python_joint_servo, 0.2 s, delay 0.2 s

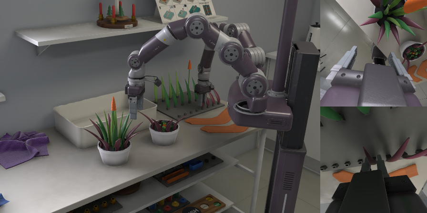R joints 52 51 34 76 0 19 -13, 312 -508 48, 0 0 -100, -64 -77 0, 22. L joints 6 39 4 87 0 50 -6, 523 236 284, 0 0 -100, 0 -100 0, 94. Torso joints 794. Base. Camera 143 1649 922, 18 -90 -39, -98 -20 2
right.servo_j([0.907, 0.891, 0.586, 1.335, 0.006, 0.328, -0.222])
right.gripper.move(0.022)
left.servo_j([0.105, 0.677, 0.074, 1.510, -0.001, 0.880, -0.104])
left.gripper.move(0.094)
torso.move(0.794)
base.move(0.000, 0.000, 0.000)

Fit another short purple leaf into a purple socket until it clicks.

right.servo_j([0.904, 0.792, 0.594, 1.407, -0.005, 0.330, -0.209])
right.gripper.move(0.000)
